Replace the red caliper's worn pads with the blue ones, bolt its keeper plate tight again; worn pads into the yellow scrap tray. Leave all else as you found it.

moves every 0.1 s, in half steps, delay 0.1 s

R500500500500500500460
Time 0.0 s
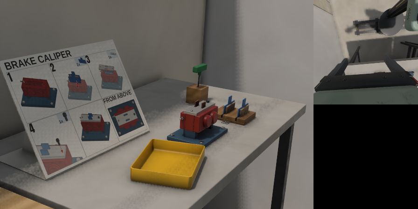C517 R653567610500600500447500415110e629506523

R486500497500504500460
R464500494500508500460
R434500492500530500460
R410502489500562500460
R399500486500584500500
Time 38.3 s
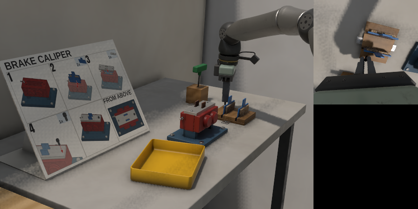C517 R563616644500600500477500403009e608539568

R499502496
R497506493
R497514497
R498518500e505508507
R500514500
hold
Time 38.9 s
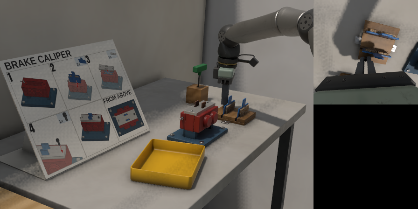C517 R562619643500600500477500403009e609540568

hold
hold
R500508500
R500514500
R500510500
hold
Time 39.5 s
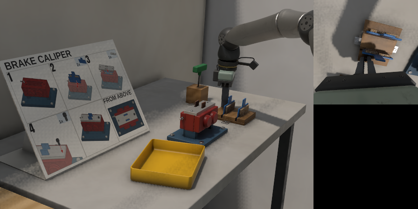C517 R562621643500600500477500403009e609540569

R500500500
hold
R500500500500500500510
hold
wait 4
R499476496
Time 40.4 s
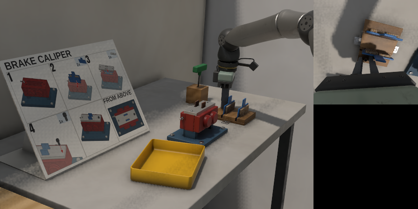C517 R562621643500600500477500403019e609540569

R495450487
R483438464
R472440441498496500539
R467442427498476500500
R464448422500456500500
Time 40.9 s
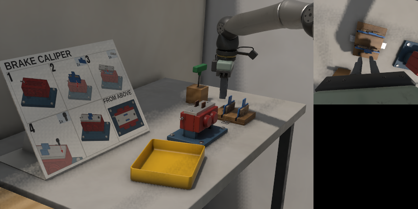C517 R559609635500600500478500402036e609532562

R463456418500442500500
R461460418500432500500
R461462418498428500500
R462466414498426500500e511474468
R462472412500426500500
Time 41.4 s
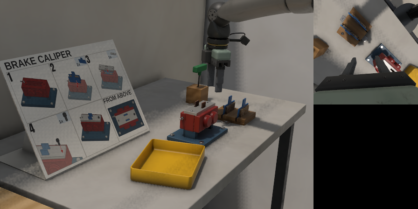C517 R548596613500600500534500406058e610521549

R462478414500430500500
R459492415498436500500
R463510424498448500500
R479530455500470500500
R493538484
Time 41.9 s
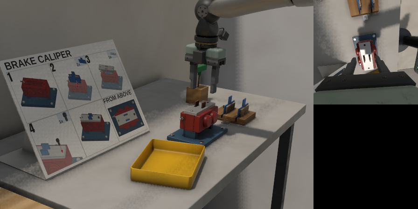C517 R537593589500600500584500445058e611515541

R500526498
R500508500
hold
hold
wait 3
R500516500
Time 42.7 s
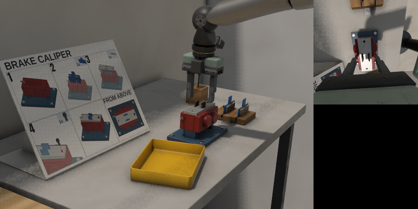C517 R536598587500600500586500448058e611516542

R500530500
R500530500
R502524498
R502516500
hold
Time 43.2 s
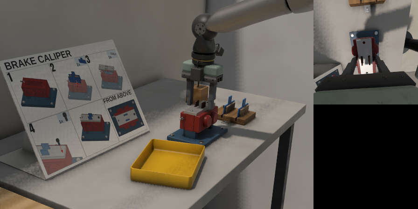C517 R536604587500600500586500448058e610517543

hold
R498498500500500500473
hold
R500500500
hold
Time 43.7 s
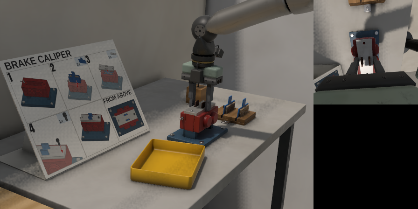C517 R536605587500600500586500448041e610517544

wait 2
R500474500
R500446500
R502420498
R510416494
R538462478e530476464
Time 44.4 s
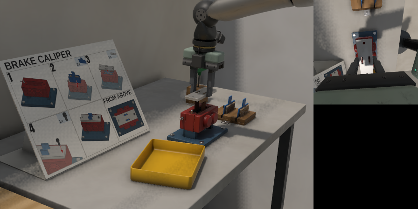C517 R537592587500600500586500448041e611515540

R561522462
R570560460
R564576461
R557584465
R552586470
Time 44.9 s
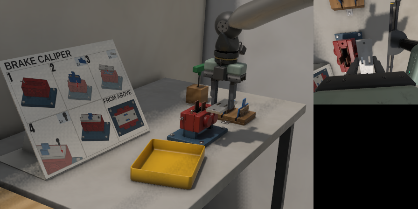C517 R553603577500600500586500448041e619508528

R542586474
R533584481
R517568487
R507548497
R500524500
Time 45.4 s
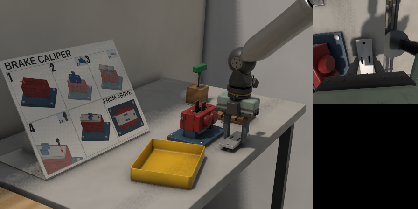C517 R562624572500600500586500448041e620509531

R500506500
hold
hold
R500500500500500500517
hold
hold
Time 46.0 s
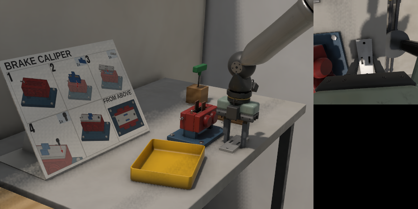C517 R562626572500600500586500448050e619510533

hold
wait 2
R500476500
R497448503
R488426508
R477416513500500500460
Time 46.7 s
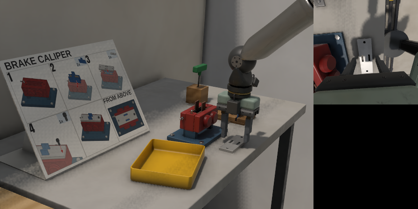C517 R562621572500600500586500448058e620508529

R467414519500500500460
R458418526500500500477
R448424530e492510529
R444434533
R436456539
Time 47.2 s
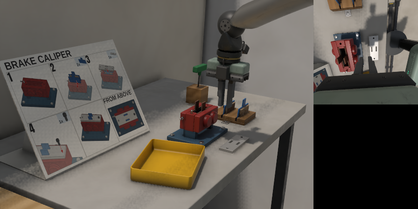C517 R552597578500600500586500448014e619507527

R434484539
R455526527
R483558511
R498558502
R500542500
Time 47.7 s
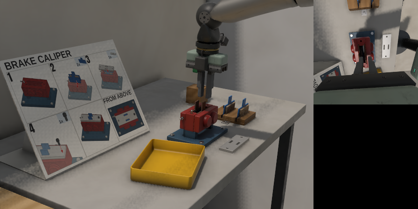C517 R539598586500600500586500448014e613514540

R500522500
R500506500
hold
R500500500500500500486
R500500500
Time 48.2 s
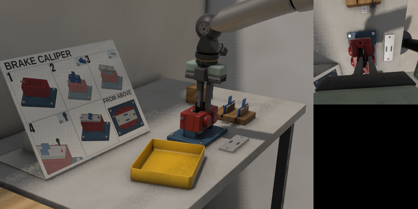C517 R539603586500600500586500448014e612515542

hold
hold
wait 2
R500476500
R500450500
R500424498
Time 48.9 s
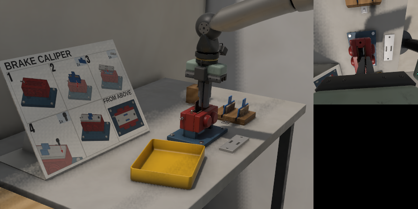C517 R539602586500600500586500448003e613515541

R499410496500504502500
R493412474508524512500
R487428448516546520500
R474460421522558521500
R465496406526564522500
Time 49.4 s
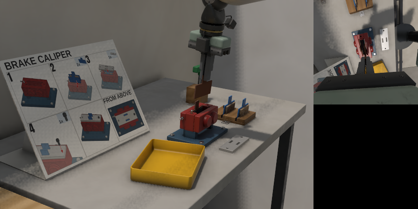C517 R537579578491599510570514430003e616505518

R463520408527560518500
R467530417526554514500
R467538427525552509500
R468542430525550508500
R466544433525548506500
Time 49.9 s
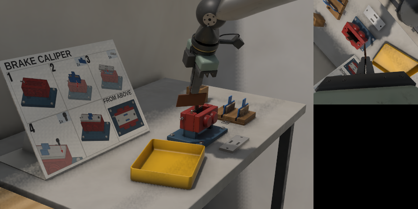C517 R528585556490592538526539412003e614503505

R463554435528552502500e413530569
R457566435531556501500
R463568447527546500500
R479558467516526500500
R493540486506510501500
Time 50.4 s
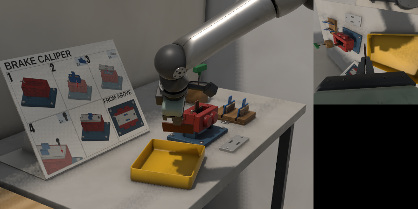C517 R517601539513578561485562423003e589513519

hold
R500502498
hold
R500500500500502500500
hold
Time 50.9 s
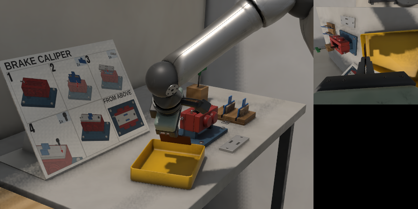C517 R516606537515577562482564426003e583515520

hold
R501520506500496500500
R499542512500494500500
R498544510
R498534502
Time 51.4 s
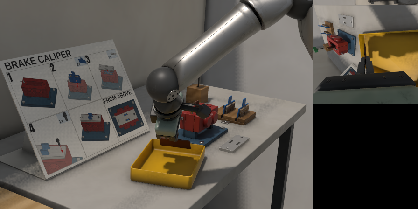C517 R516612539514577563483564425003e580518522

R500518500
R502506500
hold
hold
R500500500500500500519
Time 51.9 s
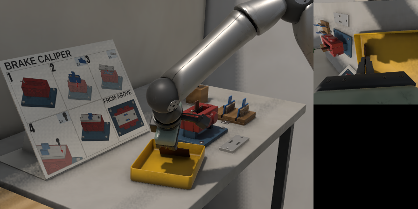C517 R516616539514577563483564425003e579518522

hold
hold
hold
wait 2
R495482485e502498498
R494460472e510492490
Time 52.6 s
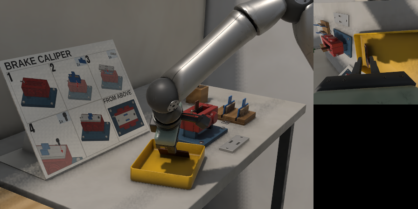C517 R516616539514577563483564425022e579518522

R496440472498496500500
R499432487494488501500
R509438526485472501500
R517452561475456501492
R522464578469448499500
